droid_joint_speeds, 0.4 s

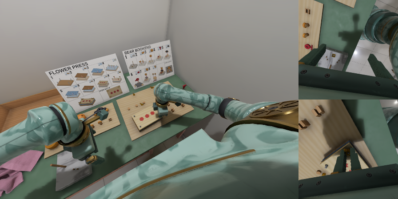R joints 26 45 -45 118 89 -122 23, 351 -236 892, -1 0 -100, -94 34 0, 12. L joints 65 32 -74 135 124 -136 65, 286 102 1033, 0 0 -100, -100 -10 0, 110. Torso joints 411. Base. Camera 109 -35 1441, 54 -28 -79, -46 -89 0

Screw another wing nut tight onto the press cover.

[0.01, 0.00, 0.00, 0.01, 0.01, -0.01, -0.01, 0.77, 0.00, 0.00, 0.00, 0.00, 0.00, 0.00, 0.00, 0.00, 0.000, 0.000, 0.000, 0.000]
